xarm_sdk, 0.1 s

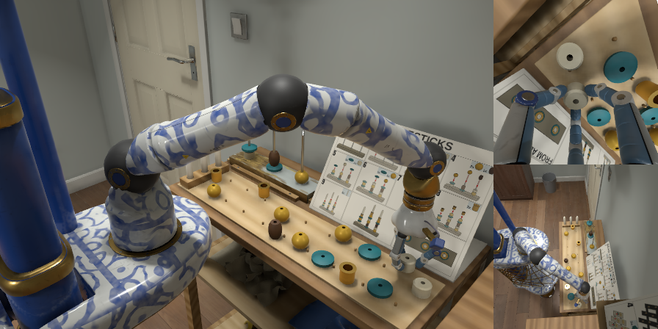R 475 -406 53, 0 0 -100, -42 91 0, 32, tips 0 -24 146, 21 12 146, -21 12 147. Base. Camera -252 -702 688, 58 66 -47, 74 -67 -4
arm.set_servo_cartesian([475.1, -406.0, 52.5, -179.8, -0.1, -155.5])
arm.set_gripper_position(191)
arm.move_thumb(0.0, -23.6, 146.1)
arm.move_index(21.1, 11.9, 146.5)
arm.move_middle(-20.8, 11.9, 146.5)
base.move(0.0, 0.0, 0.0)

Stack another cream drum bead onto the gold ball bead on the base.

arm.set_servo_cartesian([485.2, -371.3, 73.9, -179.9, -0.1, -158.0])
arm.set_gripper_position(101)
arm.move_thumb(0.0, -15.8, 142.9)
arm.move_index(8.9, 5.5, 141.1)
arm.move_middle(-8.7, 5.4, 141.1)
